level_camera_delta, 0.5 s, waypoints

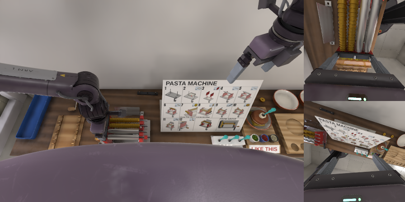R 277 332 259, 0 100 0, 94 0 34, 110. L -209 626 193, -11 99 0, -1 0 -100, 101. Base. Head 0 63. Camera 769, 0 89 45, 100 0 0

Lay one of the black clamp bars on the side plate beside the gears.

R500500500 L501502500500500500490 B500500500
